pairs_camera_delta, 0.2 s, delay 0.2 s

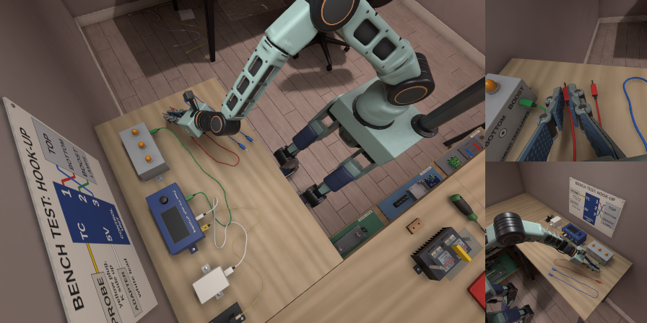R -260 -165 779, -75 -21 62, 51 -79 35, 10. Camera 744, 7 -37 -93

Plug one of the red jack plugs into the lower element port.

position x=+12 y=+12 z=-11 rotation rx=+0.9 ry=-6.0 rz=-15.4 grip=-10
